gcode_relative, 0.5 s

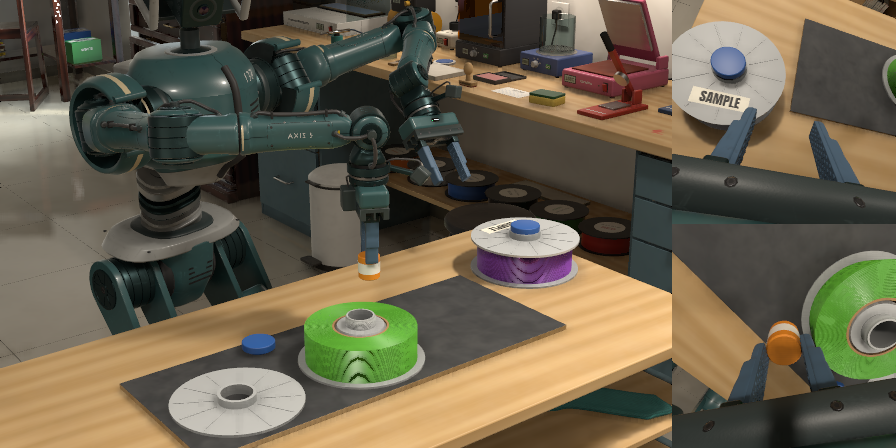R 557 -91 999, -1 -1 -100, 77 -64 0, 34. L 483 225 1034, 64 -20 -74, -22 -97 8, 56. Base. Camera 1687 -1369 1679, -64 68 -35, 73 68 -3

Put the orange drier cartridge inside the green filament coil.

T1 G91 G1 X36.4 Y-51.0 Z2.3 A0.0 B0.6 C19.2 S0.5
